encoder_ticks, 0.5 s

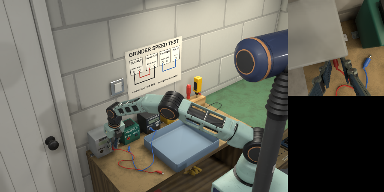R joints -34 66 -22 55 18 48 16, 700 277 56, 25 1 -97, 2 -100 0, 28. Torso joints 430. Base. Camera -401 815 1045, 72 -50 -49, -59 -81 -5
1656,2797,1801,2679,2254,2595,2229,28,430,0,0,2048

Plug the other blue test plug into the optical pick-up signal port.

1595,2733,1700,2779,2288,2615,2404,28,429,0,0,2048
